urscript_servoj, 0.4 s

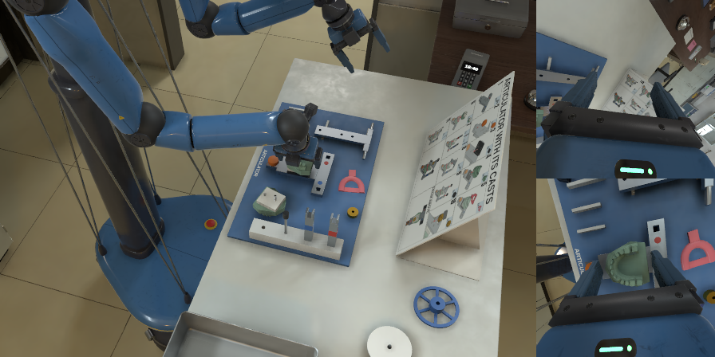R joints -24 12 81 22 -85 108, 460 48 61, -5 39 -92, 99 10 -1, 86. L joints 13 1 116 0 -82 -75, 540 322 203, 56 13 -82, 72 42 56, 94. Torso joints 834. Base. Camera 769 -832 1157, -26 56 -78, 92 39 -2
servoj([-0.4236, 0.2011, 1.4113, 0.3877, -1.4891, 1.8848]) # right
rq_move(21) # right
servoj([0.2258, 0.0196, 2.0206, -0.0046, -1.4295, -1.3171]) # left
rq_move(0) # left
set_torso([0.834])
set_base([0.000, 0.000, 0.0000])

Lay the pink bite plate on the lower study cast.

servoj([-0.4223, 0.1971, 1.4398, 0.3873, -1.5127, 1.8930]) # right
set_base([0.000, 0.000, -0.0001])
